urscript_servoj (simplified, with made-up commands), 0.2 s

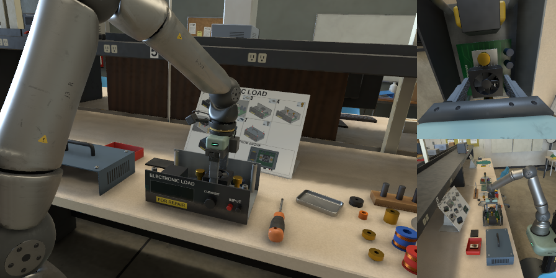R joints 18 16 -9 108 3 56 -117, 455 -200 74, 0 0 -100, 100 -2 0, 78. Torso joints 442. Base. Camera -194 -362 388, 91 28 -30, 31 -95 6
servoj([0.3155, 0.2830, -0.1566, 1.8832, 0.0526, 0.9796, -2.0489])
rq_move(74)
set_torso([0.442])
set_base([0.000, 0.000, 0.0000])

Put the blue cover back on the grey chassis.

servoj([0.3139, 0.2780, -0.1566, 1.8809, 0.0508, 0.9856, -2.0464])
